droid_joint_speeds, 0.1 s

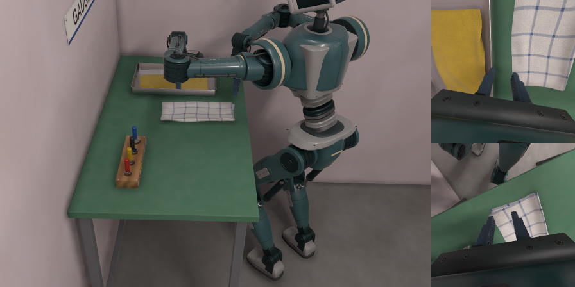R joints 92 -14 -94 95 -85 78 64, 248 176 84, -10 10 -99, -70 70 14, 35. L joints 106 74 -111 112 93 -77 -99, 417 343 84, 8 -8 -99, -69 71 -11, 34. Torso joints 347. Base. Camera -997 1228 1037, 63 -49 -60, -58 -81 5

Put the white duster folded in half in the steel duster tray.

[0.00, 0.00, 0.00, 0.00, 0.00, 0.00, 0.00, 0.69, 0.00, 0.00, 0.00, 0.00, 0.00, 0.00, 0.00, 0.69, 0.000, 0.000, 0.021, 0.24]
